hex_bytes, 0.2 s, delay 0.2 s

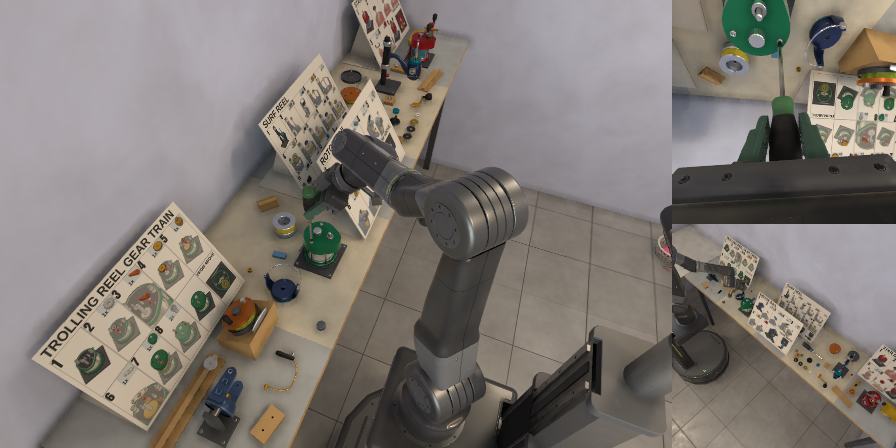R -59 779 693, -63 77 7, -10 1 -100, 32. Base. Camera 1822, 0 77 64, 100 0 0

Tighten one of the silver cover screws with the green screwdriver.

8018028038F57FC923CC8800800800
